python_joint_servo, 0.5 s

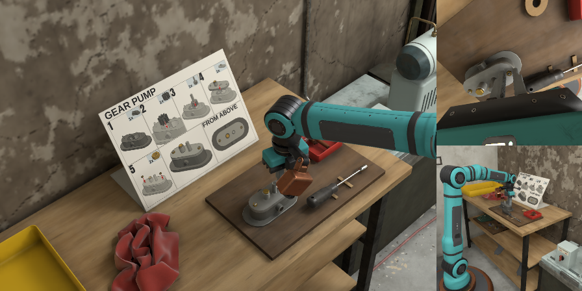R joints 3 4 102 0 74 -150, 686 -37 79, 0 0 -100, -55 -83 0, 16. Camera 241 895 1190, 42 -60 -69, -85 -52 -7
arm.servo_j([0.058, 0.064, 1.782, -0.005, 1.294, -2.612])
arm.gripper.move(0.016)

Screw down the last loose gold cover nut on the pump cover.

arm.servo_j([0.059, 0.064, 1.782, -0.001, 1.293, -2.562])
arm.gripper.move(0.000)
